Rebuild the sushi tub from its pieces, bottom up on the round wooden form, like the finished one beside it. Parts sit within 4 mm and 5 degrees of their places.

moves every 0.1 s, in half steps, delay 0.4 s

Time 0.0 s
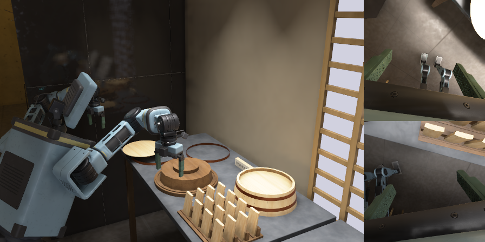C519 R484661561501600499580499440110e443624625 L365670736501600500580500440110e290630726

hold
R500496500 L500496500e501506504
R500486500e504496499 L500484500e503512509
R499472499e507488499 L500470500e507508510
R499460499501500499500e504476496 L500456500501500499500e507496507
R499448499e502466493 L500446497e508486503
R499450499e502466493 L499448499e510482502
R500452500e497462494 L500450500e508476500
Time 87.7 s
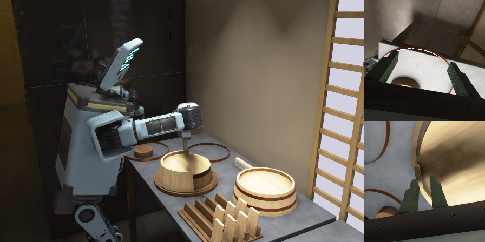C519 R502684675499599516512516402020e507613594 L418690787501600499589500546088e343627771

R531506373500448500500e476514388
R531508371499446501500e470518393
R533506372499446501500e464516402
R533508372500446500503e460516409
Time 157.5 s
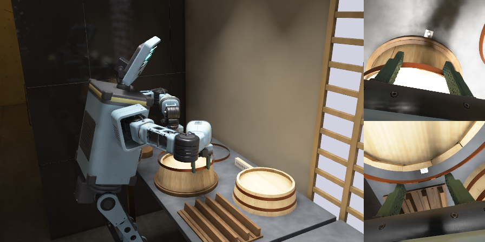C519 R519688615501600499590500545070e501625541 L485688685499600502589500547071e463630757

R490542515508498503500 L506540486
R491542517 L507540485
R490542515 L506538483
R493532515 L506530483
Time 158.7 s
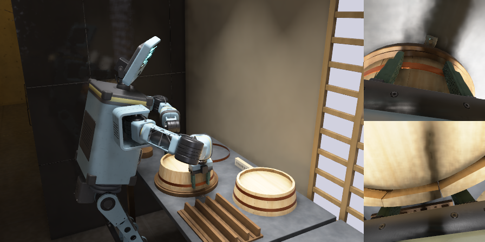C519 R519709615500600499590500544070e504629544 L485708685499600502589500547071e462642756

R503472489 L496470510
R506440486501500501508 L495442515499502499507e495460521
R505412487 L494414514
R506398492500500500507 L495398513500500500507
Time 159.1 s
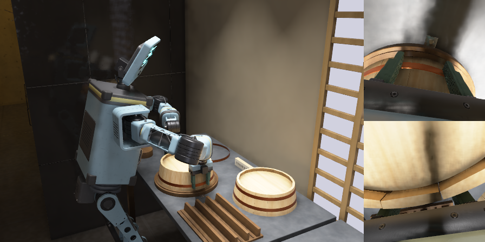C519 R519710615500600500589500545070e504629543 L484709685500600501589500546071e461642757

R510396507 L502394526
R518406527 L510404543
R531438567e561468555 L528440573
R541474604e587464591 L544476599
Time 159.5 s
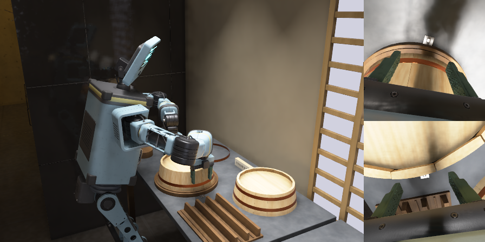C519 R520698612499600501589500545082e499627539 L483697688501600499589499545082e460635761

R548496623e591472610 L551498614
R547502624e579482618 L551502614
R544506621e567486619 L548506611
R545502623 L550502610
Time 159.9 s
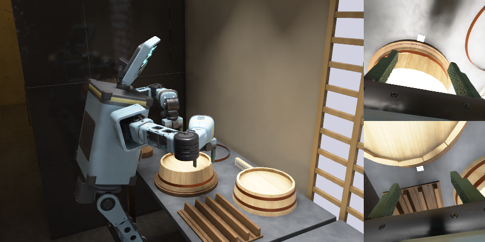C519 R524679619499600502589500545089e504622544 L486678697502600499589499545089e456625768

R545504623 L551504612500500500500
R548504623 L553504613
R547506621 L553504613
R547504621e510502626 L551504612
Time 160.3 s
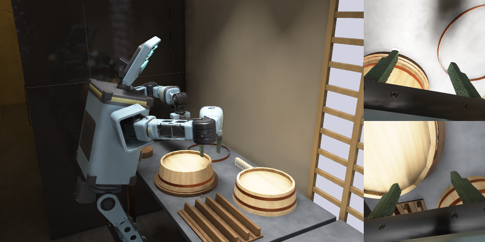C519 R534679645499600501589501545089e521617569 L496678721501600499589500545089e445625779

R547504621e500504630 L550504613
R547508618e490512631 L550506610
R541528604e482526623 L545526596
R535544586501500499500e476534606 L536542579
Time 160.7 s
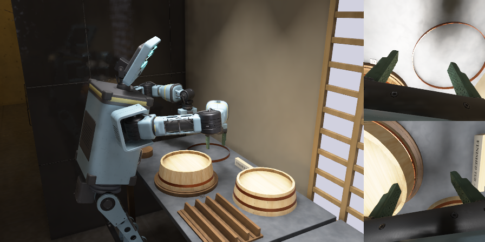C519 R544680671499600501589501545089e529618596 L507679746500600498589501545089e440626784

R523568547e483542566 L523566544
R511584514 L508582514
R507576499 L501574499
R503558497 L500556494
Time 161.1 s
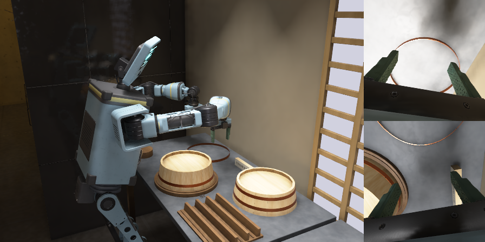C519 R553682696499600501589501545089e527620624 L517681769500600498589501546089e441627782

R501532499 L500532497
R499512499
hold
hold
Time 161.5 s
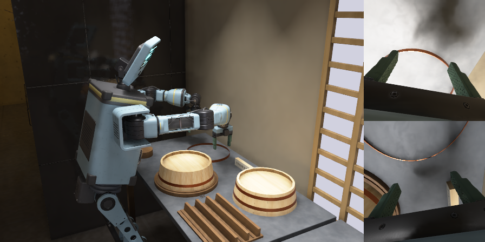C519 R556697703499600501589500545089e524629633 L519696775500600499589501545089e443634780

hold
hold
R500520503 L501522499
R500544506 L503544497
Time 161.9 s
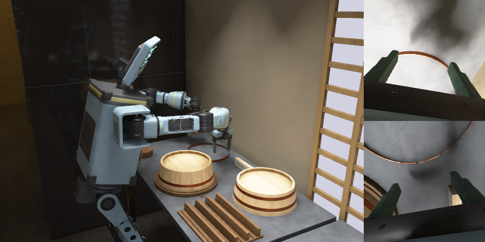C519 R556701703500600501589500545089e524632633 L519700775500600499589500545089e443636780

R498560507 L503562494
R498560507 L506560494
R497554508 L503556494
R497544506 L503544494
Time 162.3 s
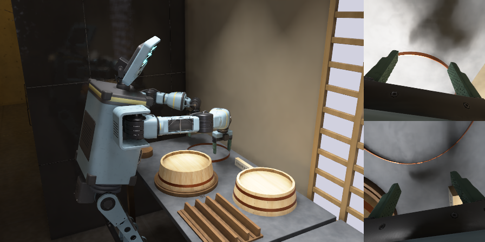C519 R556704703499600501589500545089e524632634 L519703775500600499589500545089e443637780

R496530507500500500500 L503530492
R494520511 L506518489
R494510514 L507508487
R493502513e493494515 L507502487
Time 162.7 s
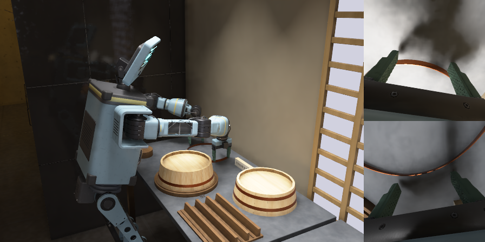C519 R555716704499600501589500545089e521640638 L520715774500600499589501545089e445643777

R494500511e498494510 L506502489499500499500
R494500511501500501481 L506502489497500497481
hold
hold
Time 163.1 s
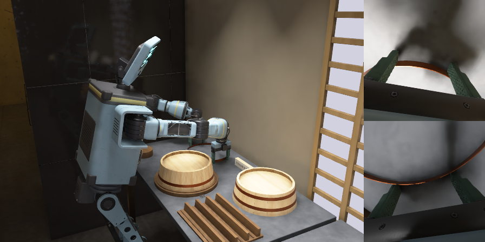C519 R555720706500600501589500545089e519643641 L521719772500600500589501545089e447645774

L507500485
R490496515504500502500 L507496485
R490472515 L507472485
R490442515 L507444485
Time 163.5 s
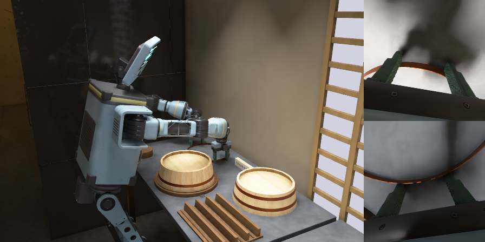C519 R555720706500600499589500545071e518643642 L521719773500600500589500546071e447646775

R491418514 L509418483
R488412514 L507410482
R488408514e510446488 L506408483
R488408511 L506408480
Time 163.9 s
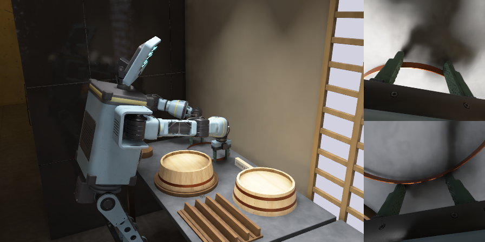C519 R555717706500600499589500545071e519642642 L521716773500600501589500546071e446645775

R483410500 L501408469
R475416482 L493416452e494456508
R466436455 L482436423
R456460431 L473462399
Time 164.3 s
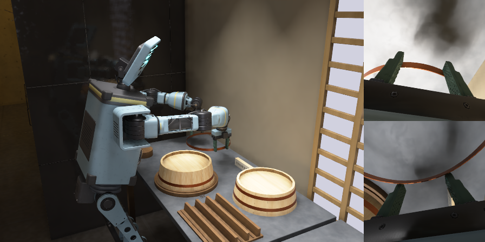C519 R555698706501600499589500545071e522632638 L521698773500600501589500546071e445636778

R450484415e522478387 L467484385
R448490414 L464490382
R447494413 L463494380
R447494413 L463494380
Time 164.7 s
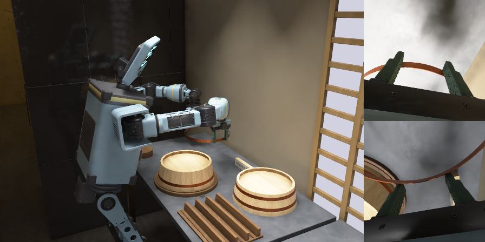C519 R551684697501600499589500545071e526622627 L517683764500600501589500546071e443627780

R447496413 L463496380
R447498413e484496399 L463498380
R447498413e477496400 L463496380
R447496413e470500399 L464496382
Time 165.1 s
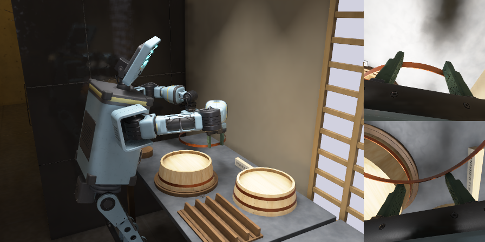C519 R543683675501600499589500545071e529618603 L509682742500600501589500546071e443627781

R448496411 L466496380
R448498411 L463498380
R450498413 L463496380e544496447
R448498414 L464496382
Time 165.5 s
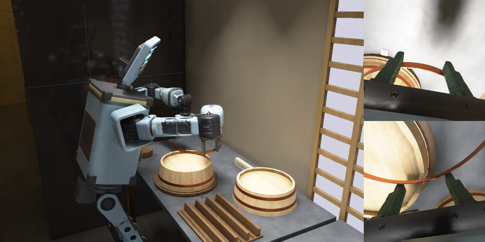C519 R534683654501600499589500545071e526617581 L501682720500600502589500546071e448627777

R450502418 L467500388493502496500
R455508430 L471506397
R467520460 L485518429
R480530491 L498526460
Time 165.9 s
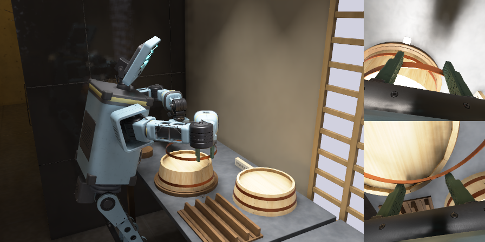C519 R525683632501600499589500545071e516620559 L492682698499600502589500546071e456627767

R488522511 L505518479
L506504483
L506496483
hold
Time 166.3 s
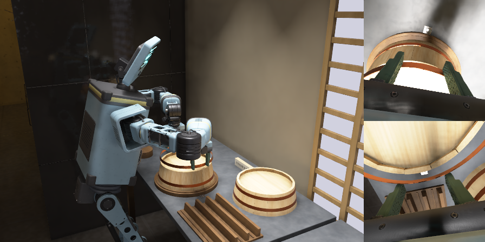C519 R519686617501600499589500545071e504624543 L486685683499600502589500546071e464628756

hold
hold
R490508512 L506506483494502494500
R487518512508500503500 L505514482
